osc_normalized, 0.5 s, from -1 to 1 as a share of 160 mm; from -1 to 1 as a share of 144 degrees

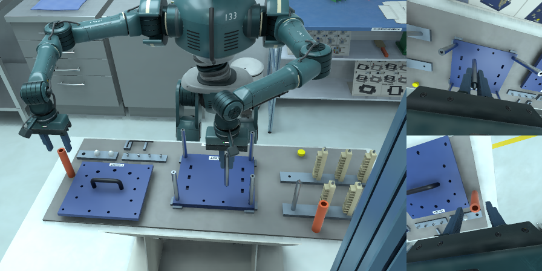R 482 -463 146, 0 0 -100, -1 -100 0, 52. L 539 70 166, -1 0 -100, -1 -100 0, 13. Base. Camera 1233 100 901, -74 -10 -67, -10 99 -4

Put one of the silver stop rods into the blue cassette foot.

[0.000, 0.000, 0.000, 0.000, 0.000, 0.000, 0.06, 0.170, -0.366, -0.024, 0.000, 0.000, 0.000, 1.00, 0.000, 0.000, 0.000]
